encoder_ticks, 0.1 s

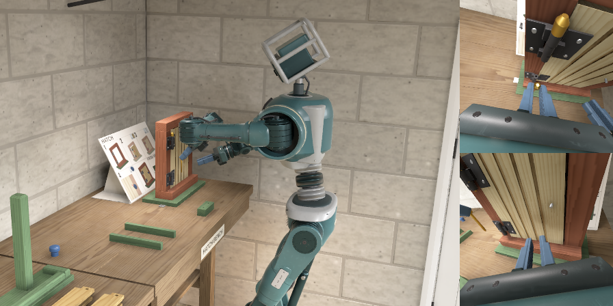R joints -1 65 -25 115 16 -15 -138, 497 -277 142, 85 38 -36, 41 -91 0, 14. L joints 85 -1 -94 88 46 -84 90, 509 -109 208, 63 -5 -78, -7 -100 1, 13. Torso joints 445. Base. Camera -299 1933 804, 28 -93 -25, -96 -29 4
2041,2782,1764,3360,2233,1878,477,14,3017,2031,978,3052,2571,1093,3070,13,445,0,0,2048

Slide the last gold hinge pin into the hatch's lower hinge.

2041,2782,1764,3360,2233,1878,477,14,3020,2009,992,2980,2579,1100,3046,8,445,0,0,2048
